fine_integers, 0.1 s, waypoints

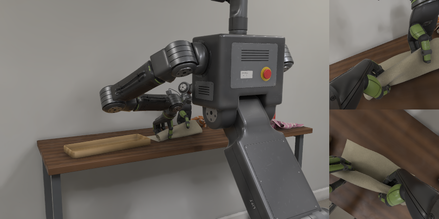R 479 -72 37, -81 14 -57, 58 9 -81, 9, tips 15 33 124, 21 57 125, 4 56 125, -12 62 121, -27 70 110. L 452 56 20, 13 -21 -97, -97 -23 -8, 18, tips 15 -28 124, 21 -59 125, 4 -62 126, -13 -63 122, -28 -57 109. Base. Camera -835 729 376, 88 -45 -16, -46 -89 0
47852,-7225,3659,-15796,-16142,6777,878,1521,3312,12383,2066,5740,12515,442,5639,12519,-1228,6225,12134,-2732,6959,10964,45153,5608,1999,23695,-18982,3667,1801,1496,-2751,12404,2106,-5926,12522,430,-6178,12551,-1292,-6322,12185,-2752,-5695,10932,0,0,0

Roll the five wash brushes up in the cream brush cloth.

47898,-7290,3670,-15775,-16227,6810,512,1557,3549,12329,2054,5496,12447,440,5623,12514,-1234,6291,12156,-2735,6900,10958,45167,5567,1887,23696,-18965,3635,1473,1502,-2999,12351,2103,-5926,12523,433,-6023,12515,-1289,-6251,12169,-2743,-5688,10933,-10,-20,-5
